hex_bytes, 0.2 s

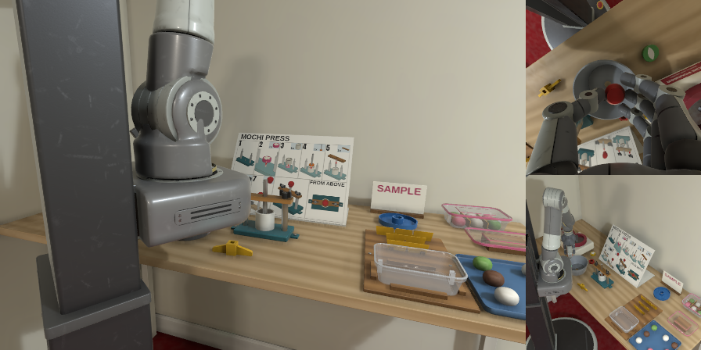R -256 205 832, -2 100 -4, -64 2 77, 30, tips 0 -25 175, 30 19 176, 0 29 179, -30 20 176. Base. Camera 355, 0 21 98, 100 -1 0

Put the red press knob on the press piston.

61A6DB72B7FF7E5998E528008008008008008008007F37F7800800800800800800
